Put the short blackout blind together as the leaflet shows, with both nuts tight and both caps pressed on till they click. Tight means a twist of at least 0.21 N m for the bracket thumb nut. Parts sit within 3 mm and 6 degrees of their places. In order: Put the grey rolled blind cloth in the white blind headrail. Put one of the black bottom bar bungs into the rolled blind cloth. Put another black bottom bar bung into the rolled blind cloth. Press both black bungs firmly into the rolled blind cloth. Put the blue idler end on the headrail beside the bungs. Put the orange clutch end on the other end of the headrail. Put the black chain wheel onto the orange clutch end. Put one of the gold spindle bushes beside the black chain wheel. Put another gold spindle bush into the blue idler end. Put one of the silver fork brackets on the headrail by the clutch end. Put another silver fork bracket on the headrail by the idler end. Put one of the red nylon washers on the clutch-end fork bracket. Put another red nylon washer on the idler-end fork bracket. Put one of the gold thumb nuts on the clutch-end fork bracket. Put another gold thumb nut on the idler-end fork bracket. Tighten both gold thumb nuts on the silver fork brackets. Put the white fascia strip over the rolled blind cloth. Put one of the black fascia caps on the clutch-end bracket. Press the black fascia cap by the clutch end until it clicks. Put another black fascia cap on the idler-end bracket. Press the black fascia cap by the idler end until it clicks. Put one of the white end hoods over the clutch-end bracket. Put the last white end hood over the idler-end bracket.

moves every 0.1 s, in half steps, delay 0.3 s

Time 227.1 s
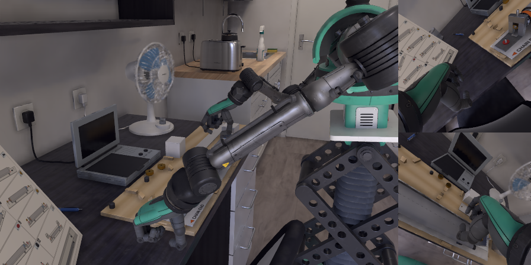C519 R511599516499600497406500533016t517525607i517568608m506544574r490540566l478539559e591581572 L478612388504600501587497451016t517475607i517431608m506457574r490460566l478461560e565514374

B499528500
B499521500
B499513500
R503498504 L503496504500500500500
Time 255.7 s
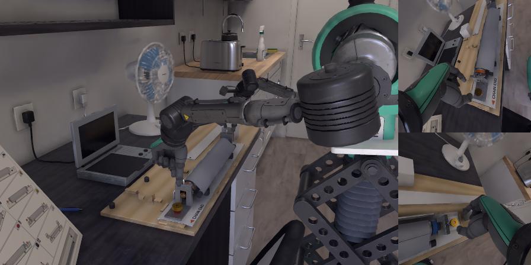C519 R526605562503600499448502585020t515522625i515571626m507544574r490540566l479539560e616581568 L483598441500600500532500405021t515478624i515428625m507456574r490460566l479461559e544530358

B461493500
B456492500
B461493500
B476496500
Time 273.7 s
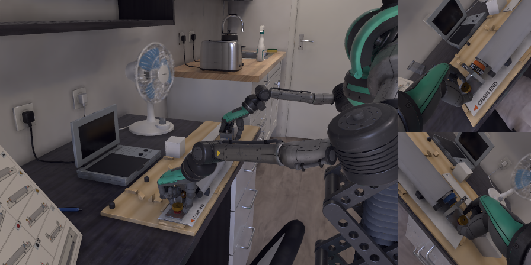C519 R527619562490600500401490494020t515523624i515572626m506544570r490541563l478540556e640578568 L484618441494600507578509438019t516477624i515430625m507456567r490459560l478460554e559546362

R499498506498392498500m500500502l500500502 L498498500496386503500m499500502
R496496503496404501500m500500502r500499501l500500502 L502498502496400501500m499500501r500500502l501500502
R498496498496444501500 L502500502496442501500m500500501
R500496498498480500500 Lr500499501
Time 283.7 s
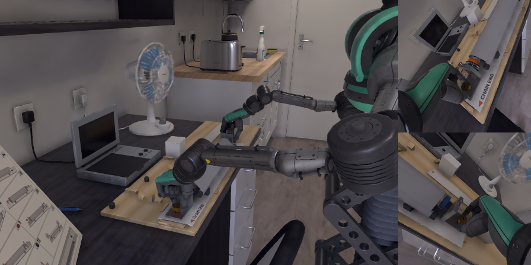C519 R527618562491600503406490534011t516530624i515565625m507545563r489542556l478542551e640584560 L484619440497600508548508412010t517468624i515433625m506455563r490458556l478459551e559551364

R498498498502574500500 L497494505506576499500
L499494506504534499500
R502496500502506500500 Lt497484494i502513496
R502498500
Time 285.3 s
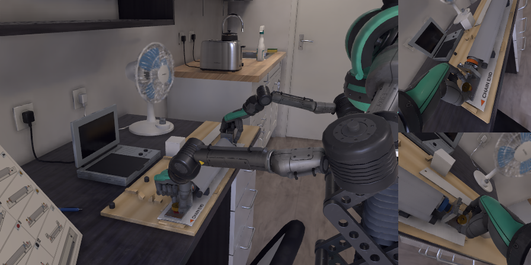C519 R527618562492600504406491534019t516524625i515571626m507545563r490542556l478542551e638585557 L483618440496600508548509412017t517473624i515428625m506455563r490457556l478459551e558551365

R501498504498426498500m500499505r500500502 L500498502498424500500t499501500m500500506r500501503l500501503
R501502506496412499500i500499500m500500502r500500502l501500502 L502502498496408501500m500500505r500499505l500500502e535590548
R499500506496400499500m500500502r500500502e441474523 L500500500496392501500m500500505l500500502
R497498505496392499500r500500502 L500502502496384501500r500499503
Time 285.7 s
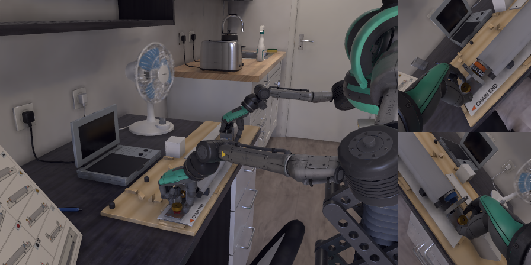C519 R527618562492600499401492486021t515522625i515572625m506544571r490541562l478540556e640576570 L484618441493600506583510444020t516477624i515429625m506456568r490459560l479461555e564556363

R496496501496400501500r500500502l500500501 L501498504496396501500m500500502r500500502l501500502
R498496500496440501500r500500502 L504500501496438501500l501500502
R502498498498478500500 L504500499498476498500
Rl501499501 Lr500501501
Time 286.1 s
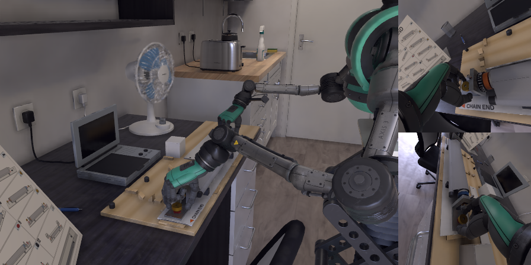C519 R527619562495600493434491426020t515522625i515571625m506543574r490541564l478540557e629570576 L484618441491600499599509514020t515477624i515428625m506456573r490459564l478461557e569574377

R502498498 Ll500500501
hold
Rl500499501 Li500502500
R498500500 L500504500
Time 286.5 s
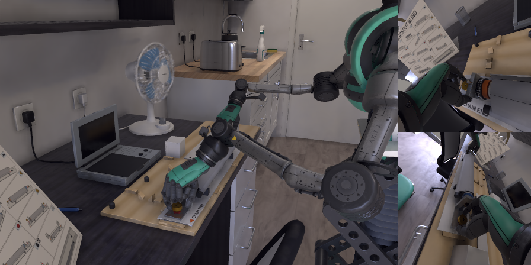C519 R527618562495599491448490415020t515522625i515571625m506543574r490540566l478540559e621568575 L484618441491600497594510532021t515477624i515428625m506456574r490459565l479461559e568579386

hold
hold
hold
Rt499505500i500497500 Lt500496500i499500500
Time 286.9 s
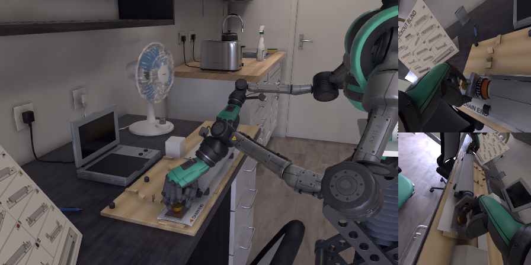C519 R527618562495599491448490415020t515522625i515571625m506543574r490540566l478539560e621568575 L484618441491600497594509532020t515477624i515428625m506456574r490460566l479461560e568579386

Rt500506500i500496500 Lt500495500
Rt500506500i500496500
Rt500505500i500495500 Lt499496500
Rt500502500i500499500 Lt499496500i501500500
Rt500507498i501493498m500500499r500500499l501501499 Lt500496500
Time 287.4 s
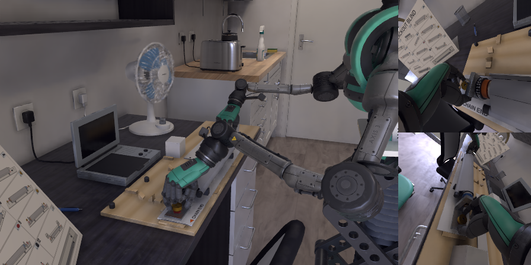C519 R527618562495599491448490415015t515526625i515569625m506543574r490540566l478539560e621568575 L484618441491600497594509532018t515475624i515428625m506456574r490460566l479461560e568579386

Rt501513496i502488497m500500497r500500497l501500497 Lt500496500
Rt501516495i502485496l501500497 Lt500497500
Rm500500497r500500497l501500497 Lt500496500
Rt501516496i502485496m500500497r500500497l501501497 Lt500496500
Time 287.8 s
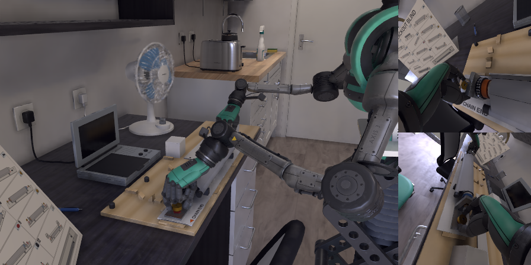C519 R527618562495599491448490415013t515528625i515568625m506543574r490540566l479539559e621568575 L484618441491600497594509532013t515470624i515427625m506456574r490460566l479461560e568579386

Rm500500497 Lt500499500i500502500
Rm500500497r500500497l500500498 Lt500494498i500508499m500500499r500500499l500500499
Rm500500497l500500498 L500500500t501488495i501513497m500500497r500500497l501500497
Rt501515495m500500497r500501497l500500498 Lt502485494i502515496
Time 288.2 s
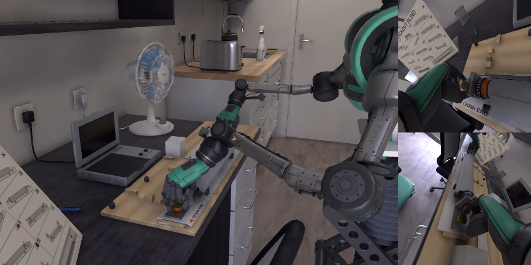C519 R527618562496599491448490415011t515529624i515567625m506544570r490540562l479539556e621568575 L484618441491600497594509532010t515467625i516427625m506456574r490460566l479461560e568579386

R500500500500512500500 L500498500500514500500i502515497m500500497r500500497l501499497
R502500500502554500500m500501497r500501498l500501499 L500498498500556500500m500500497r500500497l501500497
R502500500502592500500 L497498496502594500500m500500497l500500498e504430401
R503500493502606502500e588524490 L497498496504610499500m500500497r500500497l500500498
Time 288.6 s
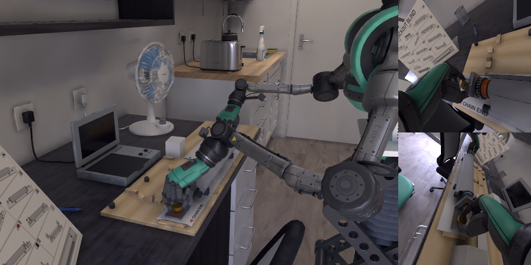C519 R527618562496599491448490415011t515529624i515566625m506544566r490540559l479540553e621568575 L484619441491600497594509532008t515465624i515429625m506456572r490460563l479461557e568579386

R501500494501602504500t504515496r500501499l500501499e566538466 L498498498504608499500
R499498496501592504500 L498498500504596499500t502484495m500500497r500499497l500499498
R497498496500580502500 L498498500506584499500
R497498496502574502500t506515496r499501499 L498498500506576499500t503485496m500500497l500499498
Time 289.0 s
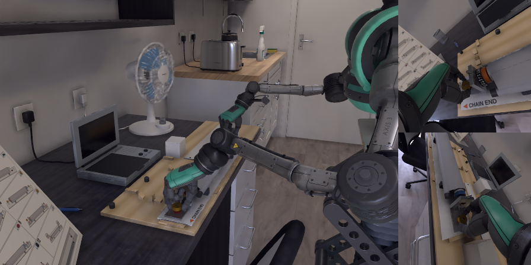C519 R527619562493600496412492453010t513530624i516566625m506545563r490541557l479541552e634571575 L484619441491600501597509478008t515466624i515430625m506456568r490460560l479461554e568568371

R498498498502572502500 L498498500504574499500i501512497r499499498
R498498498502574500500 L498496502504574499500
R498498498502574500500 L499496504504576499500t503483495m500499499l500499499
R497498496502584500500 L499498504504586497500r500498499
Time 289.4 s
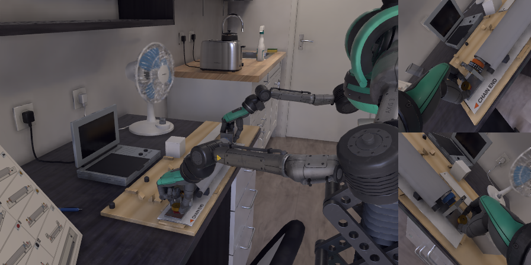C519 R527619562491600501401491511011t513529624i516565625m506545563r490542556l478541551e640579565 L484619440494600507567509426009t514467624i515431625m506456565r490459558l479460552e562554363

R498498498502598500500 L501498506504602497500
R497498496502584502500 L502496508504588499500
R497496496502544500500 L504494507504548497500
Lt500483494
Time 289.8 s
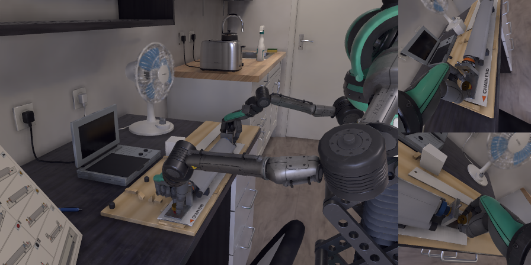C519 R527619562493600506420491560011t514529624i516565625m506545563r490543556l478542551e635588550 L483619439498600509519509402009t516467625i515431625m506455563r490458556l478459551e556557371

hold
Rt505515496i501487496 Lt500484495i502511497
R500498500502496500500t502507498i500494498 L506496507502498500500t501492498i501505499
R500498500500490500500t499500500i501500500 L506496507502492500500t501500500i500499500
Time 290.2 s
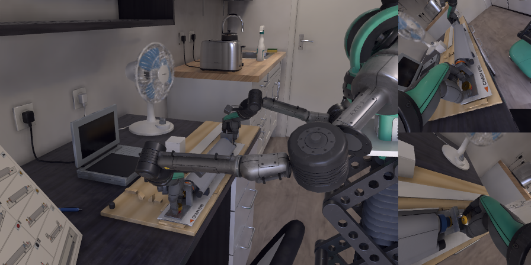C519 R527619562495600508448491585011t514529624i515565625m506545563r490543556l478542551e627591540 L482619439503599510481510402010t516468625i515432625m506455563r490457556l478458551e548559381

R500498500500462500500t500499500i501501500 L505498505498462498500t502500500e524492460
R502500502500424498500t500499500i501501500 L507500503496422499500t501500500i499497500
R505500503500408498500t500499500i500502500 L509502502498404498500t501500499i500497500
R505498503498412500500t500497500i500503500 L509498504500410500500t501502499i500496500
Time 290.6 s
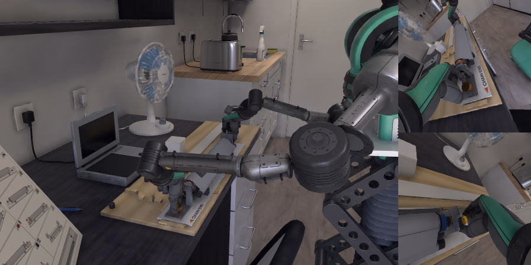C519 R527619562495600509445490583012t514528624i515566625m507545563r490543556l478542551e627591540 L482619440502599511483511402012t514470625i515432625m506455563r490457556l478458551e549559380

R502500502498420500500t500497500e536454584 L507500505498418500500t501508499i500496500m500501504r500501502l500501501e534478458
R500502502498424498500t500496500m500499504r500500503l500500502 L505502505498422500500i500498500m500500506r500502506l501502505e536506478
R501502504498424498500i499501500m500498507r500499504l500499503 L503502505500424500500t500505500i501501500m500500506r500502504l500501504e538532496
R503500504498424498500t500499500i499501500m500499508r501497505l501498506 L500502502498422502500t500501500i501503500m500500506r500501507l501501506
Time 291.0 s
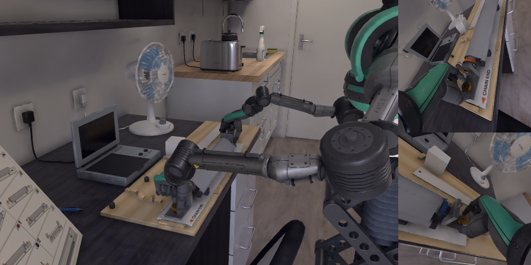C519 R527618562492600505410491542016t514526625i516569625m506545563r490543556l478542551e637586555 L483619440497600509539509409015t515472625i515428625m506455563r490457556l478458551e559554366

R503500505498418498500t501500500m500500506r500498505e481452555 L500500502496414503500m500501505r500501505
R501502506496406499500i500501500m500501504r500500504l500500503 L500500502496400503500m500500502l501501504
R500502508496396499500m500500502r500501503l500500502 L500500502498390500500m500500502r500500502l500500502
R497498507496390499500m500500502r500500502l500500502 L500500502496384501500t499499500r500500501l500500501
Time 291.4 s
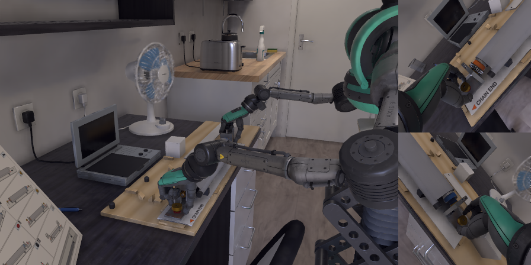C519 R527619562491600500401491489019t514522625i515570625m507543569r490541560l478540554e639576570 L484619441493600506581509441022t516479624i515428625m506456570r490459561l478460555e566559365

R498496502496412501500r500500502 L503500504496408501500
R498496498496452501500 L505498503496450501500
Rr500500501
Rl501499501 L504500497i499501500
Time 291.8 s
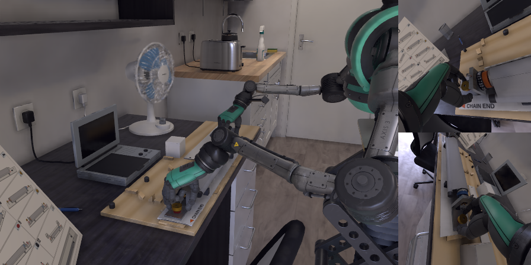C519 R527619562494600493431491428020t515522625i515571625m507543573r490541564l478540558e627569576 L484619441491600500599509511021t515478624i515429625m506456573r490459566l479461559e570576379

hold
hold
Li500503500
Rt500503500i500498500 Lt500498500i500501500
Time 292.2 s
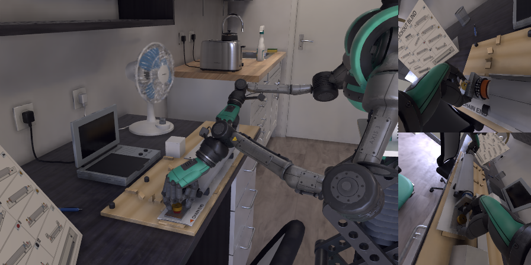C519 R527619562495599491448490415020t515522625i515571625m507543574r490541566l478539559e621568575 L484618441491600497594510532021t515477624i515427625m506456574r490460566l479461559e569580387

Rt500506500i500496500 Lt500496500
Ri500496500 Lt500496500
Rt500505500i500495500 Lt500496500
Rt500505500i500495500 Lt500496500
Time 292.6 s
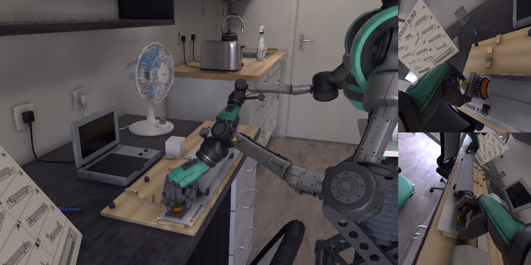C519 R527619562496599490448490415019t515523625i515571625m507543574r490541566l479539560e620568575 L484619441491600496594510532021t515477624i515427626m506456574r490460566l479461559e569580387

Rt500501500i500499500
Rt501507498i501494498m500500499r500500499l500500499 Lt500497500
Rt501512496i502488496m500500497r500500497l500500497 Lt500497500
Rt501516495i502485495l501500497 Lt500497500
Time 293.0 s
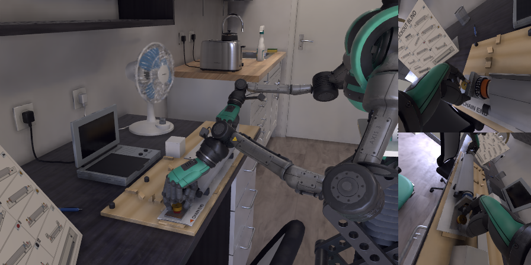C519 R527619562496599491448490415012t515528625i515567626m507543574r490541566l479539560e620568575 L484619441491600496594510532016t515472624i515427626m506456574r490460566l479461559e569580387

Rm500500497r500500497 Lt500497500
Rt502515496i502485496m500500497r500500497l501501497 Lt500497500
Rm500500497 Lt500501500i501502500
Rm500500497r500500497l500500498 Lt500496499i501508499m500500499r500500499
Rm500500497r500500497l500500498 Lt501490496i502514497m500500497r500500497l500500497
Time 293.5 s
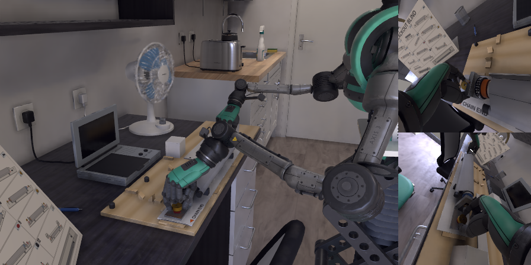C519 R527619562496599491448490415010t514529624i515565625m507543570r490540563l479539557e620568575 L484619441491600496594510532012t515468624i515427626m506456574r490460566l479461559e569580387

R502498500500508500500 L500500500500508500500t501485495i502517496l501500497
R502500500502546500500m500500497r500501497l500501498 L500500498502546500500m500500497r500500497
R502502500502586500500 L497498496502588500500m500500497r500500497l501499498
R503500495502606502500e589526487 L499498494502612500500m500500497l501499498
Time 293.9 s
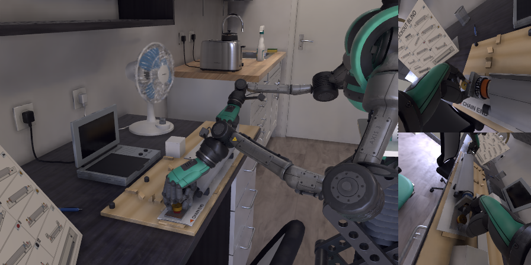C519 R527619562496599491448490415010t515529624i516565625m507543567r490540559l479539554e620568575 L484619441491600496594510531010t515467624i515428625m506456572r490460564l478461558e569580387

R501500494502608502500m500501498r499501499l500501499e572542462 L497498496504614499500m500500497r500500497l500500498
R499500496500598502500 L496498499504602499500m500500497l500500498
R499498496501584504500 L496496499504588499500m500500497r500499497l500500498
R497498496502576502500t504515495m500501500r500502499l500501499 L496496499504580499500
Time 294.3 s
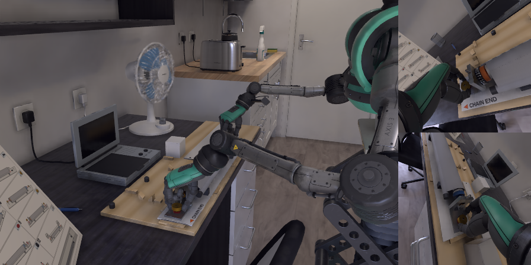C519 R527619562493600496409491459010t514530624i516566625m507543564r490541557l479540552e633571575 L484619441491600502595509471009t515467624i515430625m506456568r490460561l479460555e570570372

R497498496502576502500 L494496499506576499500i502512497m500500497r500499498l500499498e466474505
R497498496502576502500 L494496501506576499500
R497498496502576502500 L495496503504578499500m500499498r499499498
R497498496502588500500 L495496503504590499500
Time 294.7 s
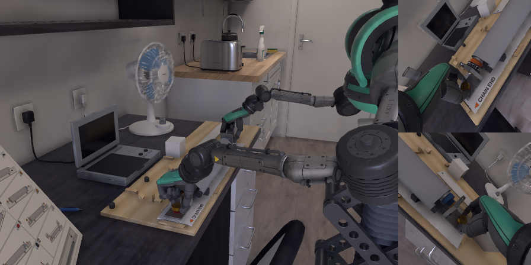C519 R527619562491600501402491516011t514529624i516565625m507545563r490543556l478542551e640580565 L484619440495600506562508422009t516467624i515432625m506456565r490459558l479460553e563555364

R497498496502602500500 L495496505506604499500
R495496497502580500500e436514438 L497494507506584499500
R497496496502540500500 L500494508504542499500
L504494507502512500500
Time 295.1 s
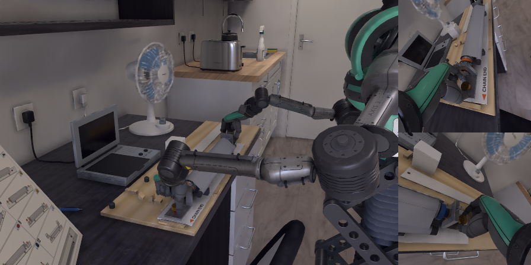C519 R527619562493600506427491568011t514529624i516565625m507545563r490543556l478542551e634589549 L483619439500600508509508401009t517468624i516432625m506455563r490458556l478459551e556558371

hold
Rt504514496i502487496 Lt498486496i501509498r500499500l500499500
R500498498500494500500t501506499i500494499 L501496506502498500500t500493498i501504499
R500498498500488500500t499500500i499500500 L501494506502490500500t501500500i500499500r500501500l500501500
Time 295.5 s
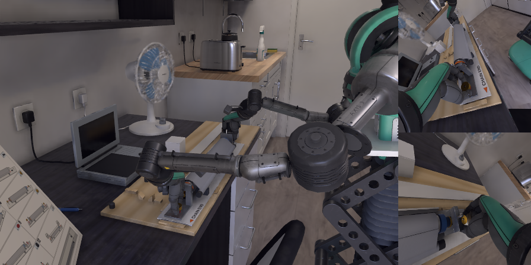C519 R527619562496600509448490585011t514529624i516565625m507545563r490543556l478542551e626591540 L483619439503600509481510402010t517469624i516433625m506455563r490458556l478459551e548559381

R500498500500458500500t499499500i500501500 L503496505500458500500t501501500r500501500l500501500
R500500502500422498500t500498500i501501500 L503500504496418501500i500498500
R504498501500406498500t500498500i501502500 L505500503496404501500t500500499i500497500
R505498503498412500500t500496500i500504500e550458590 L505498503498412502500t500501499i500496500
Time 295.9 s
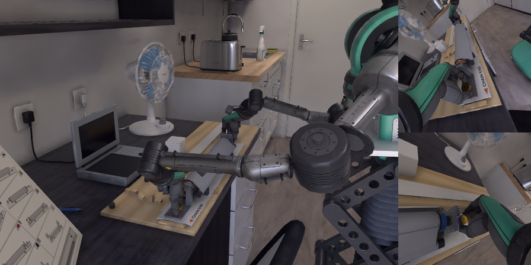C519 R527619562495600508443490581013t514528624i515567626m507545563r490543556l478542551e627591541 L483619440503599510487510401013t517472625i516432625m506455563r490458556l478459551e549560380

R502500502498422500500 L505500503500420502500
R500502502498424498500m500500501r500499501l500500501 L505502503500422500500t500504500i500499500m500501502r500500502l501500501e536506478
R500500502498422498500m500499505r500498504l500498504 L505502503500422500500t499505500i500501500m500501506r500501504l501500503e540540498
R503500505496422499500t501499500m500500506r500499503l500499503 L502500502498418500500i499502500r500501503l501501503
